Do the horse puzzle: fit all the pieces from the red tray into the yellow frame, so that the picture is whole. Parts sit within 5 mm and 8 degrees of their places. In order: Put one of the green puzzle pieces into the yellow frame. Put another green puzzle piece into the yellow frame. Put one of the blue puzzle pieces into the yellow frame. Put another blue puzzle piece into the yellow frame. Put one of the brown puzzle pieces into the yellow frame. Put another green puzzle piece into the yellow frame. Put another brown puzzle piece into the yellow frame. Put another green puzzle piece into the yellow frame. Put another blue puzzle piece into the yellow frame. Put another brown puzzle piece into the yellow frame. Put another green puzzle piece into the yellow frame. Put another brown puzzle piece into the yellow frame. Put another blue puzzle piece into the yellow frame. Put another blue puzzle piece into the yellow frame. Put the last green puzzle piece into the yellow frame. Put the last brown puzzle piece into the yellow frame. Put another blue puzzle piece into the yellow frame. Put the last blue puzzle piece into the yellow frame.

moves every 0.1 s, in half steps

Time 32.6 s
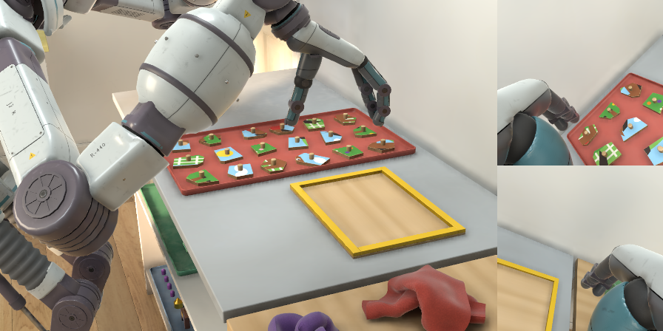C524 R531599522500600500600500504119t521486652i530630654m506630655e429613469 L508605672499600500400499497119t522514652i530370654m506370654e433597765

hold
B500499500
B499496499
B498493498
B497489497
B497485496
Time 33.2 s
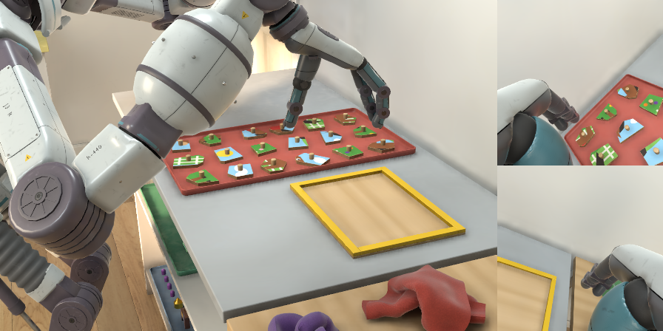C524 R530599519500600500600500504119t521486652i530630654m506630655e427613465 L508605669499600500400499498119t522514652i530370654m506370654e433597762

B496481496
B495478495
B494475494
B494473493
B493470493
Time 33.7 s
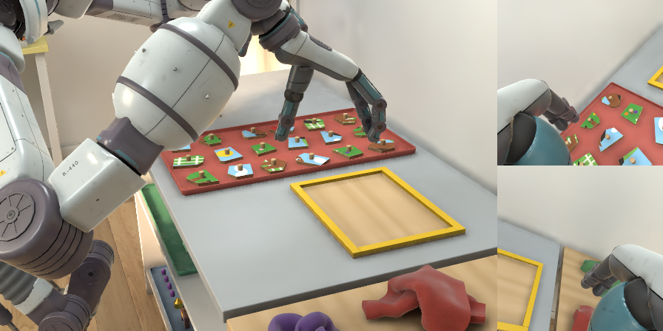C524 R525599503500600500600500501119t521486652i530630654m506630655e422613452 L507605653499600500400499500119t522514652i530370654m506370654e434597748

B492468492
B492466491
B492464491
B491462491
B491462491
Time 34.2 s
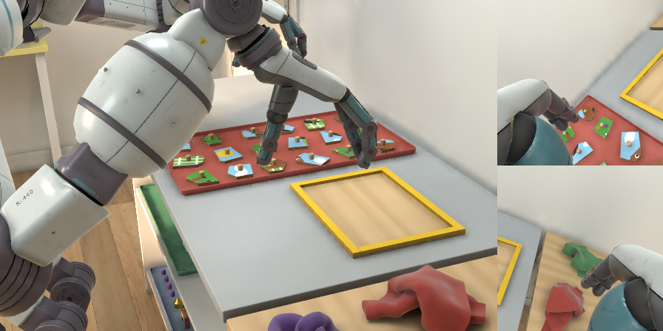C524 R518599478500600500600500498119t521486652i530630654m506630655e412613431 L504605630499600500400499503119t522514652i530370654m506370654e434597727

B491462491
B491461491
B491461490
B491462490
B491463491
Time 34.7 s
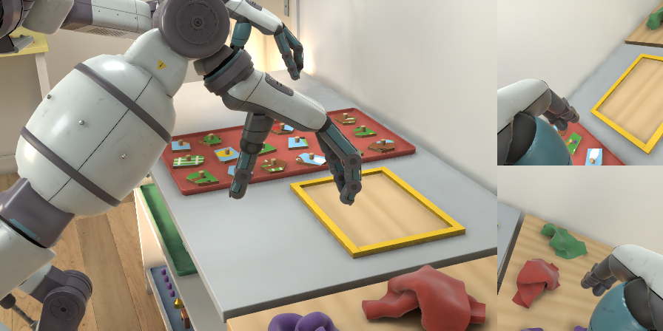C524 R508599452500600500600500495119t521486652i530630654m506630655e401613408 L500605603499600500400499507119t522514652i530370654m506370654e434597703

B491464491
B492465492
B492467492
B493470493
B494473493
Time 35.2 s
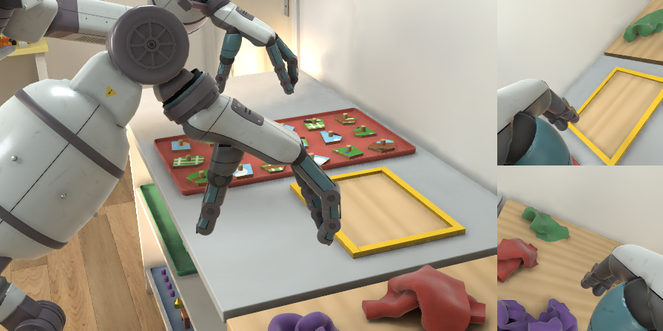C524 R499599428500600500600500492119t521486652i530630654m506630655e391613388 L496605580500600500400499510119t522514652i530370654m506370654e433597682

B494475494
B495478494
B496481495
B496485496
B497488498
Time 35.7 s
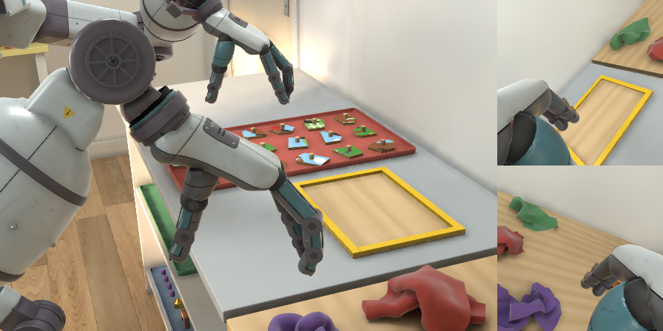C524 R493599414500600500599500490119t521486652i530630654m506630655e384613376 L493605566500600501401500512119t522514652i530370654m506370654e432597669

B498492498
hold
hold
hold
hold
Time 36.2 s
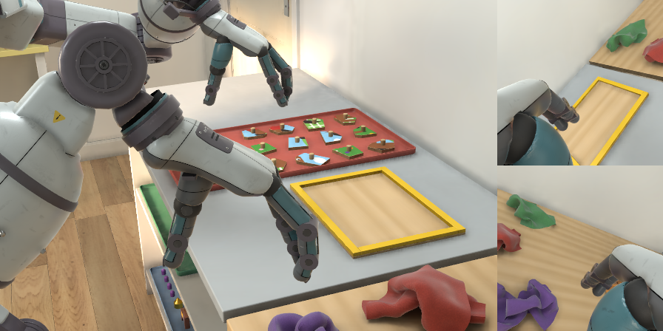C524 R492599412500600500599500489119t521486652i530630654m506630655e383613374 L492605564500600500401500512119t522514652i530370654m506370654e432597667

hold
hold
Lm500501500
Li498500500m500518500
Li495500500m500550485
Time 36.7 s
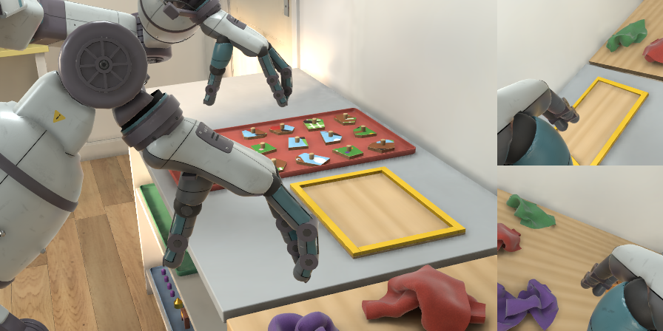C524 R492599412500600500599500489119t521486652i530630654m506630655e383613374 L492605564500600500401500512119t522514652i530370654m506374655e432597667

Li493500499m502567457
Li494500499m503554442
Lm503526455
hold
Lm500501494
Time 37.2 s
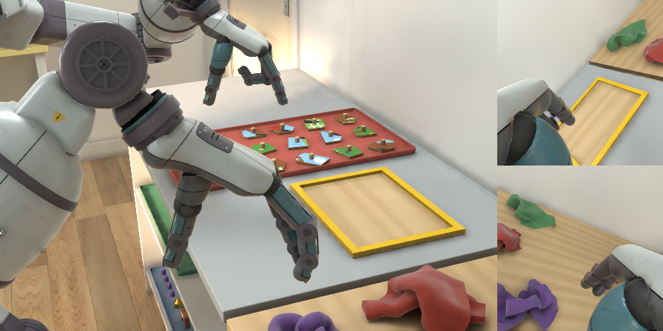C524 R492599412500600500599500489119t521486652i530630654m506630655e383613374 L492605564500600500401500512085t522514652i522371653m509445595e432597667

Lm500500498
hold
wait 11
L504508505500498500500t500497501i500510502
L510516510500496500500t500494501i500513502
L518516521500492500500t500491501i500515501
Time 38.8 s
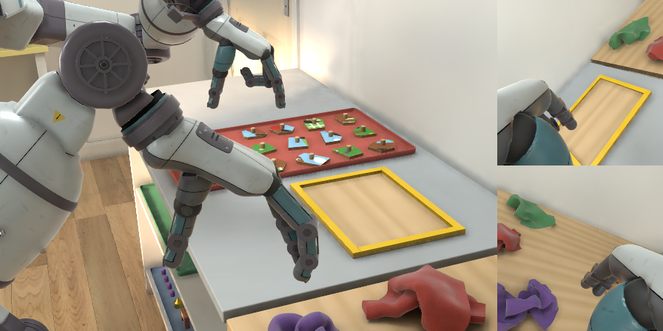C524 R492599412500600500599500489119t521486652i530630654m506630655e383613374 L494607565499600500400499510075t522509653i522381654m509445593e431598667

L527512531500490500500t500490500i500512500
L535512540501486498500t499490500i499511500
L542514548501484498500t499489500i499510497
L544514552501482498500t500489500i501511491
L548514554501480498500t500490500i502510486
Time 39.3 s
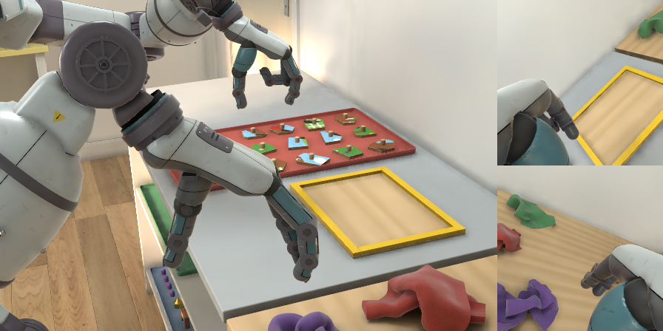C524 R492599412500600500599500489119t521486652i530630654m506630655e383613374 L504610577500600501400500495049t521493653i522401648m509445593e426597671

L549514552501480498500t501490495i503509484
L549516552501482498500t501489487i502509489
L548516554501482498500t502489484i502509495e491494509
L546518553501480498500t502491485i502510499e493494508
L546518553501480498500t501492491i500505500
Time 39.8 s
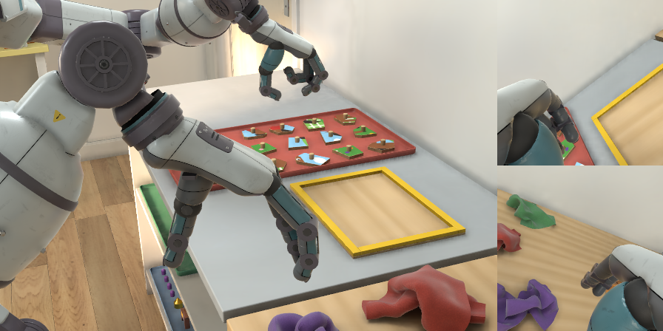C524 R492599412500600500599500489119t521486652i530630654m506630655e383612374 L517615592500600501403500477025t524476636i526416635m509445593e424596673

L546522553501482498500t500491496i500505500
L547522551501482498500t500491499i500504500
L545524550502482496500
L545526550502482496500t500498500
L545528550501482498500t500499500
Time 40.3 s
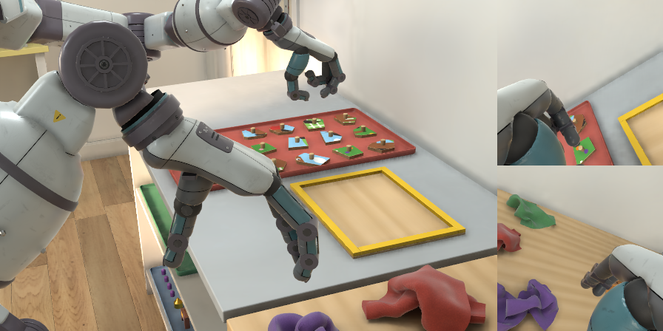C524 R492599412500600500599500489119t521486652i530630654m506630655e383613374 L530621606501600501408501461013t524467634i526420635m509445593e424598672

L544530549501482498500t500498500
L542534548501482498500t500496499e506504494
L541538546501482498500t500499499i500502499
L541540546502484496500t500499500i500501500
L539544542502486496500
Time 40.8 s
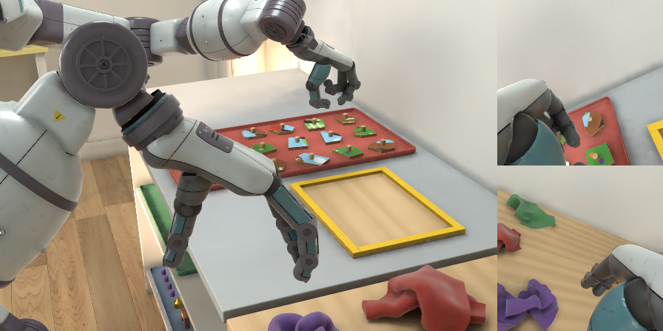C524 R492599412500600500599500489119t521486652i530630654m506630655e383613374 L542631618501600502415502447010t524464633i526421635m509445593e426600670

L535548540501486498500t500497499i500502499m500500498
L533554536501486498500t501500500i500499500m499500500
L528558532501488498500t500499500m500500501
L521556523501492498500m500500501
L515550518501494498500e501512494
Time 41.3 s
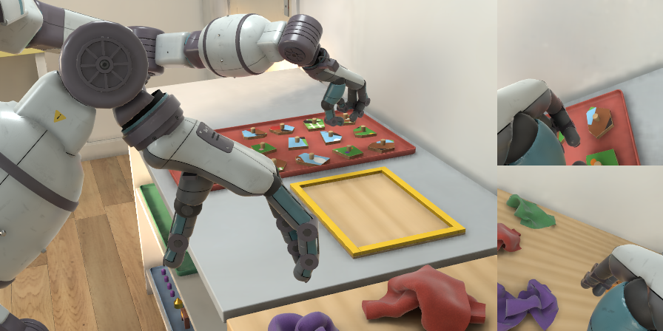C524 R492599412500600500599500489119t521486652i530630654m506630655e383613374 L549644626501600502421502439010t524463633i526421635m508446593e427605666

L510546510e501510494
L508538507501498498500e498510495
L503530504501498498500
L500524500
L500512500
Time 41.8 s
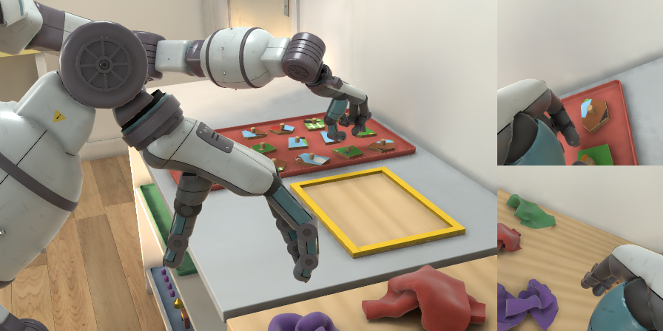C524 R492599412500600500599500489119t521486652i530630654m506630655e383613374 L551654628502600502422503437009t524463633i526421635m509445593e427608665

hold
hold
hold
L503510499
L504518500
L504524500
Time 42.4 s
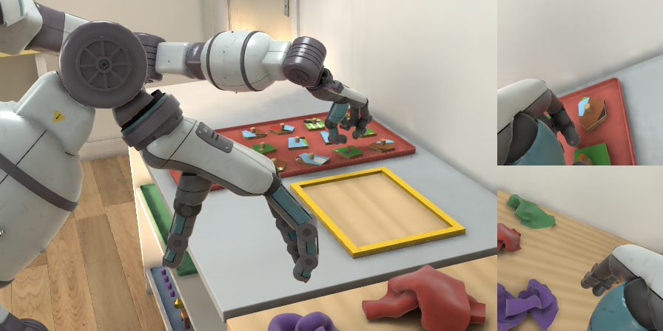C524 R492599412500600500599500489119t521486652i530630654m506630655e383613374 L552656628502600503422503437009t524463633i526421635m509445593e427609664

L502526501
L500526500
L500522500
L500518500
L500514500
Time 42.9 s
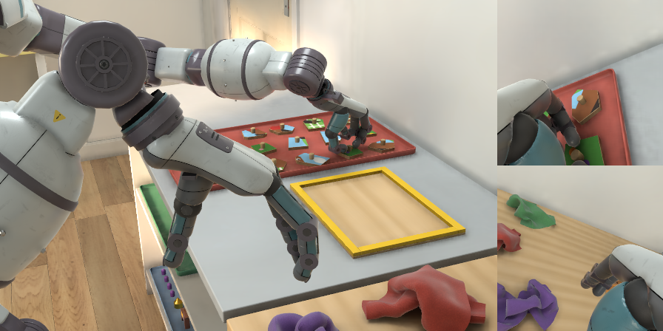C524 R492599412500600500599500489119t521486652i530630654m506630655e383613374 L552662628502600503422503437009t524463633i526421635m509445593e426611663

L500508500
hold
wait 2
L500504500500498500500t500497500i500503500
Lt500495500i500504500
Li500504500
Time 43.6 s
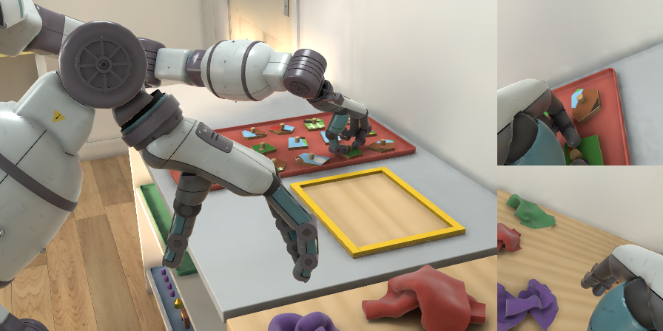C524 R492599412500600500599500489119t521486652i530630654m506630655e383613374 L552663628502600502423503436008t524462633i526422635m509445593e426612663

Li500504501
Lt500503501i500504501
Li500504500
Li500505500
Li500505500
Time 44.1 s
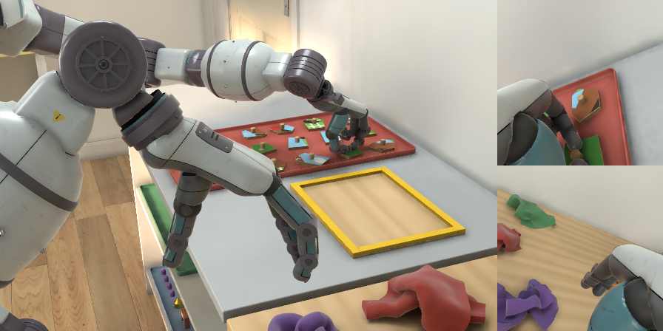C524 R492599412500600500599500489119t521486652i530630654m506630655e383613374 L552662629502600502423503436003t524461633i527429635m509446593e426612663

L499504497t500501500
Lt500497499i500501499
L499498497t501493498i501503498m500500497
L499490497t501489496i501507496m500501496
L500476500
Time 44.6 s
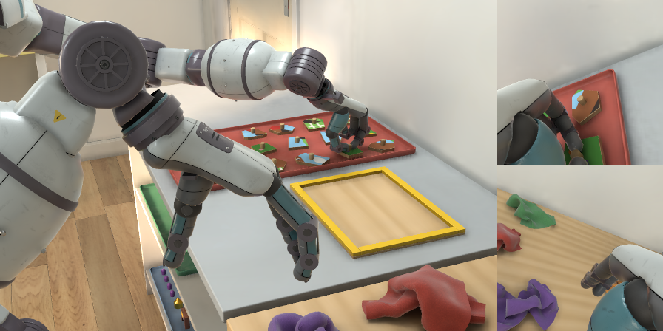C524 R492599412500600500599500489119t521486652i530630654m506630655e383613374 L552661628502600502423503436000t524458632i527431635m509446590e426612663

L500468500t501491497i501509496m500500496
L498464495i502509496m500500496e506484506
L499468490t502491497m500500496e507484504
L499480493m500500496
L501494498499500502500
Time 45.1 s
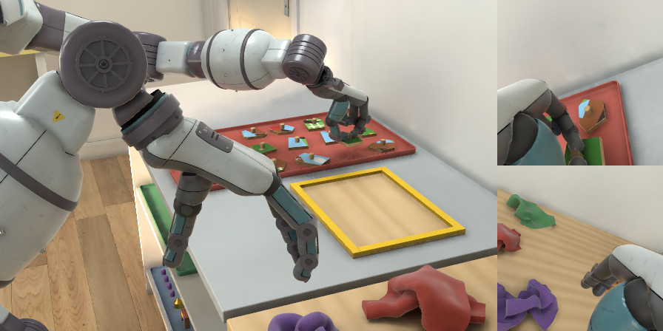C524 R492599412500600500599500489119t521486652i530630654m506630655e383612374 L551654627502600503423503436000t524458633i528431635m509446584e427608664

Lt502492497i501507496m500500496
L500500500t501495499i500504498m500500496
L499500497500502500500t501496499
L500496488500510500500m500499498
L499494477500520500500m500498499
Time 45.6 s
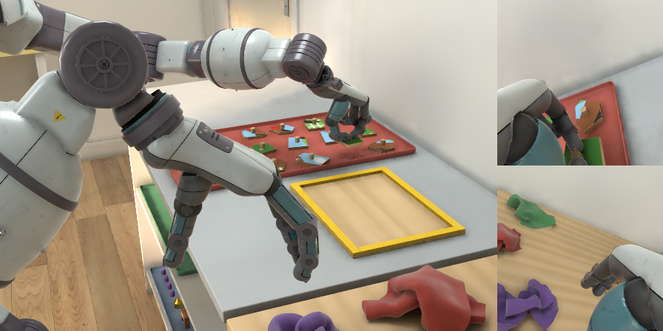C524 R492599412500600500599500489119t521486652i530630654m506630655e383612374 L551653625502600502420503440000t524458633i527431635m509445579e427608664

L498494467500528500500
L497496460498534499500
L498498458498538499500t501495498
L498500458498538499500t501494497i501505497
L497500455498538499500t501493497i501506497
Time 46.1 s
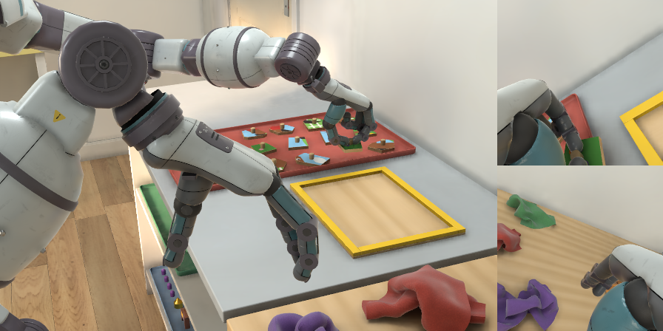C524 R492599412500600500599500489119t521486652i530630654m506630655e383612374 L551653614502600501405503469000t524458633i527431635m509444579e426607666

L497500455497538501500i501507496
L498500458497538501500t502492497i502508496e499490506
L498500458498538499500t502491496i502509495e502490505
L498500458498538499500
L498500458497538501500t502490496
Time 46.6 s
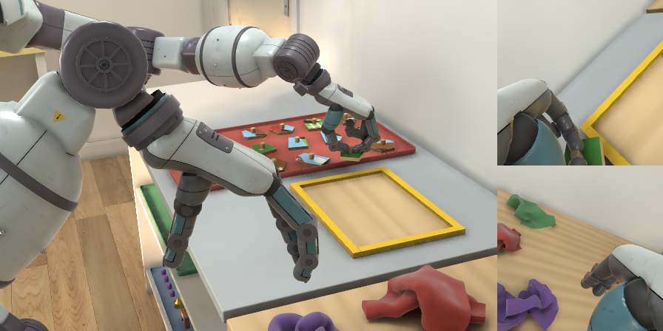C524 R492599412500600500599500489119t521486652i530630654m506630655e383613374 L550653603503600500400503501000t524458633i528431635m509444579e426606667

L498498458497538501500
L498500458498538499500
L496502457498538499500
L496500457497538501500
L499500456497538501500
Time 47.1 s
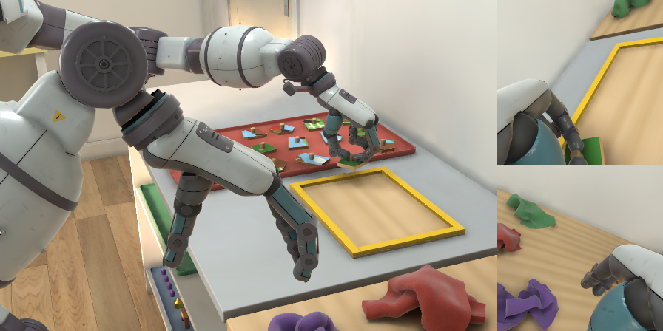C524 R492599412500600500599500489119t521486652i530630654m506630655e383613374 L549653591502600499408503539000t524458633i528431635m509444579e428605665

L499500456500538500500
L499500456500538500500
L498500458497536501500
L498500458497536501500
L498500458500538500500e527498476
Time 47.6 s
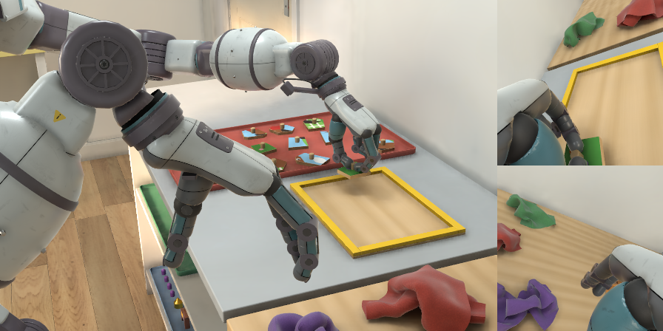C524 R492599412500600500599500489119t521486652i530630654m506630655e383613374 L549653579502600498427503569000t524458633i528431635m509444579e434606660

L499500456500538500500
L497500455499538502500
L496502457499536502500
L499500456498536499500
L499498456498538499500
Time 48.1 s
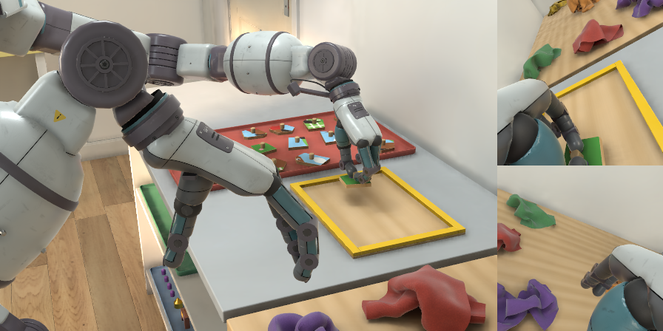C524 R492599412500600500599500489119t521486652i530630654m506630655e383612374 L548653567502600496456504590000t524458633i528431635m509444579e441607651

L496500457499538502500
L497500455501536503500
L499500456500536500500
L499500456500538500500
L498500458500538500500
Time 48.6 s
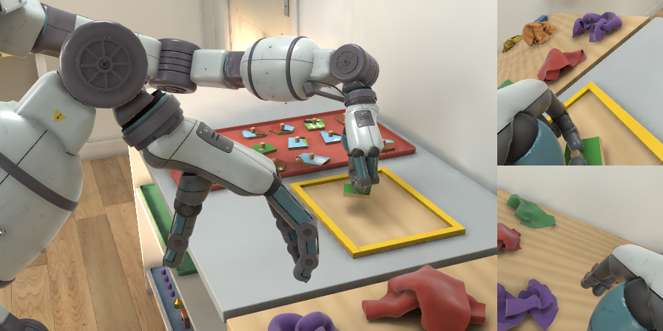C524 R492599412500600500599500489119t521486652i530630654m506630655e383612374 L547653555500600496490505599000t524458633i528431635m509444579e450608639

L497500455500538500500
L497502455502538501500
L497500455502536501500e537484445
L497498455500536500500
L498498458500538500500
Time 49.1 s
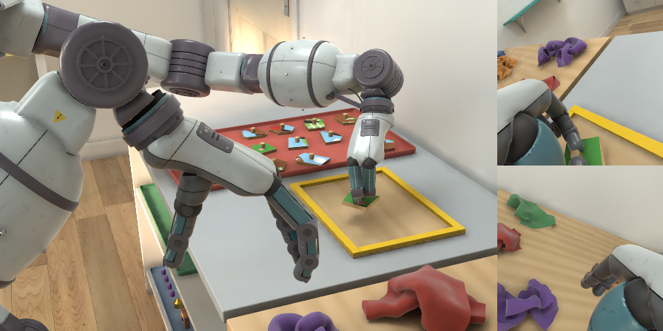C524 R492599412500600500599500489119t521486652i530630654m506630655e383613374 L546653543499600495525505597000t524458633i528431635m509444579e460606624

L496500457500538500500
L497500455502536501500
L497502455502536501500
L499500456501538498500
L499502456501538498500
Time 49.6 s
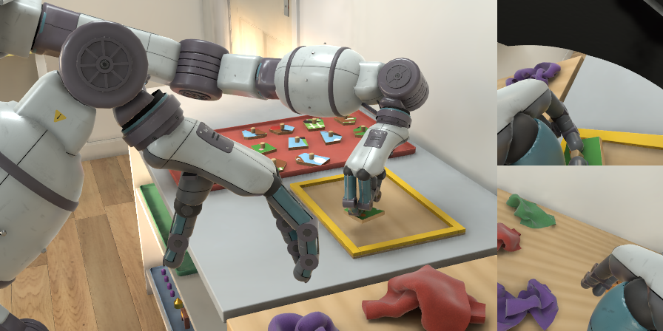C524 R492599412500600500599500489119t521486652i530630654m506630655e383613374 L546653532498600495557505582000t524458633i528431635m509444579e468602606

L496506457502536501500
L497514460502534501500
L499522470501524498500
L498528483501514498500
L500520496
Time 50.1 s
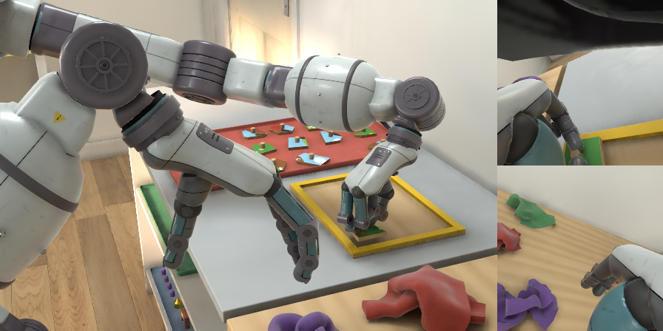C524 R492599412500600500599500489119t521486652i530630654m506630655e383613374 L545658524497600496575505567000t524458633i528431635m509444579e472599589

L501506498500502500500t502493497i501506497m500500499
Lt502496499i500504499
hold
Li500504498
L500504500502500501500
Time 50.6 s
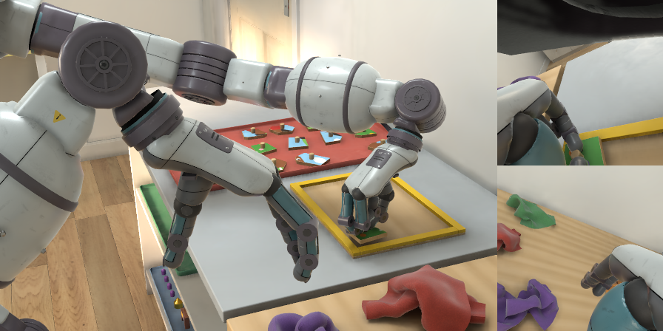C524 R492599412500600500599500489119t521486652i530630654m506630655e383613374 L545658524497600496575505566001t525458633i527430636m509444578e472599588

L498508499
L498510499
L499512502
L500512500
L498512499
